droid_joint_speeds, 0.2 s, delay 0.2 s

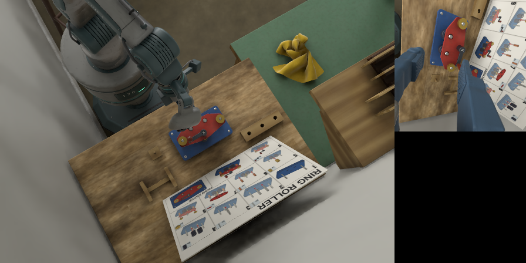R joints -16 -9 118 -3 48 108, 454 111 213, 39 7 -92, 92 -2 39, 60. Torso joints 40. Camera 633 26 1033, -15 9 -98, 52 85 0

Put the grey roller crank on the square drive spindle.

[0.00, -0.01, 0.01, 0.00, -0.01, 0.00, 0.34, 0.000]
